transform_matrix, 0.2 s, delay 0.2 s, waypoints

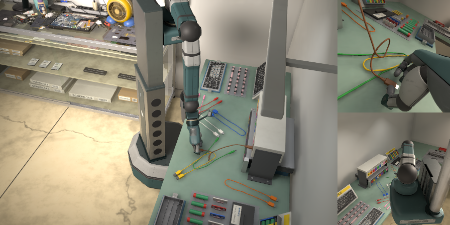R -4 -573 5, 26 -16 -95, -52 -85 0, 14, tips 17 27 106, 17 68 108, 6 44 74. Base. Camera -495 -1496 1255, 24 68 -69, 95 -33 0
matrix: 0.811 -0.523 0.263 -0.004 -0.498 -0.852 -0.159 -0.573 0.307 -0.002 -0.952 0.005; gripper: 0.014; thumb: 0.017 0.027 0.106; index: 0.017 0.068 0.108; middle: 0.006 0.044 0.074
base: 0.000 0.000 0.000

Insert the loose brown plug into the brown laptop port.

matrix: 0.811 -0.521 0.265 -0.003 -0.497 -0.854 -0.157 -0.574 0.309 -0.004 -0.951 -0.003; thumb: 0.017 0.026 0.107; index: 0.017 0.068 0.107
base: 0.000 0.000 0.001
